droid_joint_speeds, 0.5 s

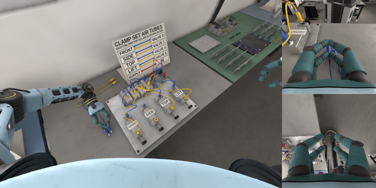R joints 103 75 -98 66 -83 101 -43, 444 -545 286, -8 12 -99, -83 -56 0, 25, tips 19 -20 131, 19 21 131, -19 20 131, -19 -21 131. L joints 64 48 -109 75 -40 86 136, 297 195 60, -71 -56 -43, -62 79 0, 0, tips 19 4 132, 19 -7 133, -19 -8 132, -19 8 132. Torso joints 809. Base. Head 2 57. Camera 123 1 655, 54 2 -84, 3 -100 0

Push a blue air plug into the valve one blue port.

[0.00, 0.00, 0.00, -0.01, 0.00, 0.00, 0.00, 0.78, 0.000, 0.000, 0.000, 0.000, 0.000, 0.000, 0.000, 0.000, 0.000, 0.000, 0.000, 0.000, 0.47, 0.21, 0.08, 0.57, -0.20, 0.06, 0.46, 1.00, 0.000, 0.000, 0.000, 0.000, 0.000, 0.000, 0.000, 0.000, 0.000, 0.000, 0.000, 0.000, 0.000, 0.000, 0.000, 0.000, 0.00, 0.00]
